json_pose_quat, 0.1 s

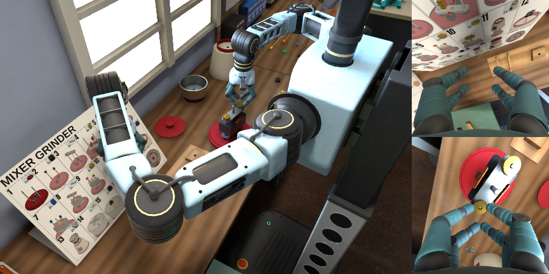R 345 -100 137, 1 0 -100, 84 54 1, 19, tips 19 -18 130, 19 17 130, -19 7 127, -19 -7 127. L 426 358 200, -1 0 -100, -23 -97 0, 43, tips 19 30 131, 19 -30 131, -19 -29 131, -19 30 131. Base. Camera -69 674 815, 42 -57 -70, -81 -58 0
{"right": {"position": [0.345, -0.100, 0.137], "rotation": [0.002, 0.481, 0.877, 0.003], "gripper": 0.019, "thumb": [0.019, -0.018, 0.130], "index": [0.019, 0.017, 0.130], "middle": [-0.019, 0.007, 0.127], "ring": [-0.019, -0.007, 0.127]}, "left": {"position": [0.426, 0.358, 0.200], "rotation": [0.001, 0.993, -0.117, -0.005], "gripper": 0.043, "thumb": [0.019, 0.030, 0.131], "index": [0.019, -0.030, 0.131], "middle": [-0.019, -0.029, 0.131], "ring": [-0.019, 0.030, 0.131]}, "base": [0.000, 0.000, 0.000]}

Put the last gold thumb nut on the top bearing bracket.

{"right": {"position": [0.332, -0.103, 0.137], "rotation": [0.003, 0.740, 0.673, 0.002], "gripper": 0.003, "thumb": [0.019, -0.010, 0.128], "index": [0.019, 0.004, 0.125], "middle": [-0.019, 0.005, 0.127], "ring": [-0.019, -0.006, 0.127]}}
